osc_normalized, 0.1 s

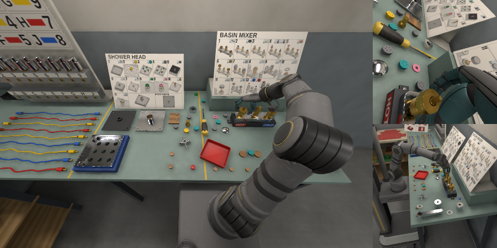R 476 -132 892, 5 -1 -100, 62 79 2, 43, tips 13 11 104, 20 67 105, 6 67 105. Base. Head 0 50. Camera 17 158 1331, 64 0 -77, 0 -100 0

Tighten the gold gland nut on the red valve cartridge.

[-0.002, -0.005, -0.001, -0.007, 0.003, 0.098, -0.07, 0.000, 0.000, 0.000, 0.000, 0.000, 0.000, 0.000, 0.000, 0.000, 0.000, 0.000, 0.000, 0.000, 0.000]
